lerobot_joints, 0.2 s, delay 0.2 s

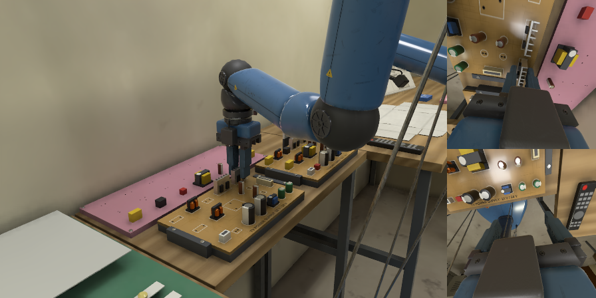R joints 13 -32 137 0 -105 -13, 230 -250 94, 0 0 -100, 0 -100 0, 94. L joints -24 1 100 0 -101 114, 412 67 37, 0 0 -100, 100 0 0, 23. Torso joints 744. Camera -67 724 382, 59 -74 -34, -79 -61 -4
{"right_j1.pos": 12.9, "right_j2.pos": -32.2, "right_j3.pos": 137.4, "right_j4.pos": 0.0, "right_j5.pos": -105.2, "right_j6.pos": -13.0, "right_grip.pos": 100, "left_j1.pos": -24.0, "left_j2.pos": 1.4, "left_j3.pos": 99.9, "left_j4.pos": 0.1, "left_j5.pos": -101.5, "left_j6.pos": 114.1, "left_grip.pos": 24, "t1.pos": 744.0}

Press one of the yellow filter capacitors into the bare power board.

{"right_j1.pos": 13.0, "right_j2.pos": -32.3, "right_j3.pos": 137.4, "right_j4.pos": 0.0, "right_j5.pos": -105.1, "right_j6.pos": -13.0, "right_grip.pos": 100, "left_j1.pos": -23.8, "left_j2.pos": 1.7, "left_j3.pos": 103.4, "left_j4.pos": 0.1, "left_j5.pos": -105.2, "left_j6.pos": 113.9, "left_grip.pos": 24, "t1.pos": 744.1}
